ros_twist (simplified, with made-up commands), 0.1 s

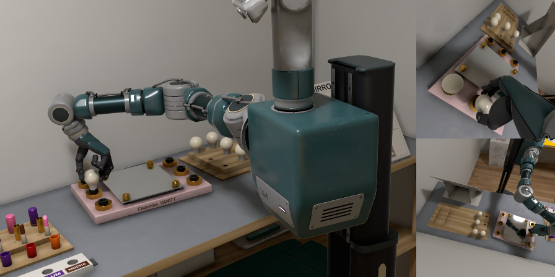R 362 -643 91, 24 3 -97, -96 -14 -24, 37, tips 15 20 124, 24 71 126, 6 72 126, -10 43 56, -22 42 51. Base. Camera 510 845 677, -31 -90 -32, -94 34 -7

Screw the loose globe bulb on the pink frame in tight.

twist: {linear: {x: 0.000, y: 0.000, z: 0.000}, angular: {x: 0.01, y: 0.01, z: 0.13}}
gripper: {position: 0.038}
thumb: {thumb_x: 0.000, thumb_y: 0.000, thumb_z: 0.000}
index: {index_x: 0.000, index_y: 0.013, index_z: 0.001}
middle: {middle_x: -0.001, middle_y: 0.013, middle_z: 0.002}
ring: {ring_x: 0.000, ring_y: 0.000, ring_z: 0.000}
little: {little_x: 0.000, little_y: 0.000, little_z: 0.000}
cmd_vel: {linear: {x: 0.000, y: 0.000}, angular: {z: 0.00}}
